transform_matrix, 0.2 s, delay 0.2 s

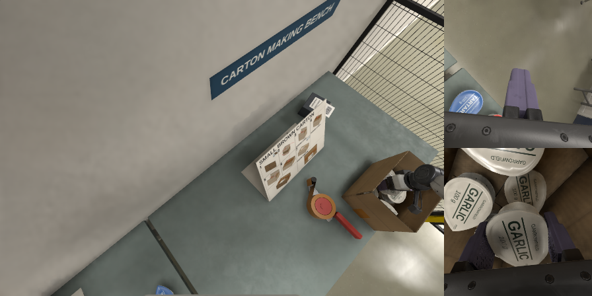R 345 -702 989, 0 0 -100, 5 100 0, 62. L -360 -82 1097, -45 -58 -68, -88 14 46, 0. Base. Head 0 69. Camera 216 0 1765, 36 0 -93, 0 -100 0
right matrix: -0.999 0.049 0.001 0.345 0.049 0.999 0.003 -0.702 -0.001 0.003 -1.000 0.989; gripper: 0.062
left matrix: 0.168 -0.879 -0.447 -0.360 -0.801 0.142 -0.581 -0.082 0.574 0.456 -0.680 1.097; gripper: 0.000
base: 0.000 0.000 0.000
head: -0.001 1.199

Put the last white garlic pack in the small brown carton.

right matrix: -0.999 0.047 0.000 0.337 0.047 0.999 -0.003 -0.685 0.000 -0.003 -1.000 0.929; gripper: 0.061
left matrix: 0.168 -0.879 -0.447 -0.360 -0.801 0.143 -0.582 -0.082 0.575 0.456 -0.680 1.097
